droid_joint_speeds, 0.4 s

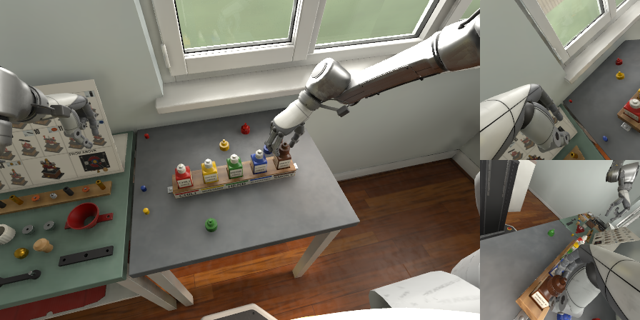R joints 88 64 -127 87 -15 45 63, 574 -262 111, 2 0 -100, -21 98 0, 42, tips 14 22 134, 26 79 135, 7 80 135, -11 44 71. L joints 107 76 -125 130 41 -40 90, 599 240 251, 0 0 -100, -98 21 0, 13, tips 15 -30 134, 16 -71 135, 7 -47 80, -11 -44 71. Torso joints 715. Base. Head -13 51. Camera 130 -18 657, 61 -14 -78, -23 -97 0

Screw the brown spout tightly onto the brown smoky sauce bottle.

[0.03, -0.51, 0.09, -0.64, -0.67, 1.19, -1.17, 0.60, 0.000, 0.000, 0.000, 0.000, 0.000, 0.000, 0.000, 0.000, 0.000, 0.000, 0.000, 0.000, 0.00, 0.00, 0.00, 0.00, 0.00, 0.00, 0.00, 0.88, 0.000, 0.000, 0.000, 0.000, 0.000, 0.000, 0.000, 0.000, 0.000, 0.000, 0.000, 0.000, -0.001, 0.000, 0.000, 0.000, 0.00, 0.00]
